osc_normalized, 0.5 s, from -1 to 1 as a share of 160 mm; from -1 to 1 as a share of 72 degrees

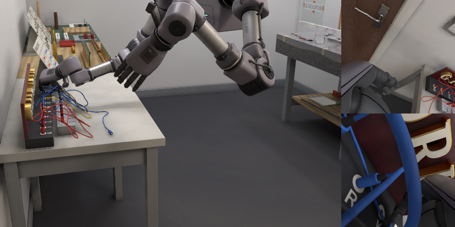R 446 -663 59, -14 -58 -80, 84 -50 21, 10, tips 15 28 125, 22 64 126, 5 44 73, -11 40 66, -27 38 59. L 498 250 369, -33 -83 -46, -84 2 55, 96, tips 15 12 123, 26 -105 124, 5 -106 125, -16 -106 122, -40 -102 103. Base. Camera 1106 1292 648, -54 -77 -34, -82 58 0

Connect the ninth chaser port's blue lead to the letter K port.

[0.003, 0.008, -0.038, 0.000, 0.001, -0.041, 0.79, 0.000, 0.000, 0.000, 0.000, 0.000, 0.000, 0.000, 0.000, 0.000, 0.000, 0.000, 0.000, 0.000, 0.000, 0.000, 0.000, 0.000, 0.000, 0.000, 0.000, 0.000, -1.00, 0.000, 0.000, 0.000, 0.000, 0.000, 0.000, 0.000, 0.000, 0.000, 0.000, 0.000, 0.000, 0.000, 0.000, 0.000, 0.000, 0.000, 0.000]
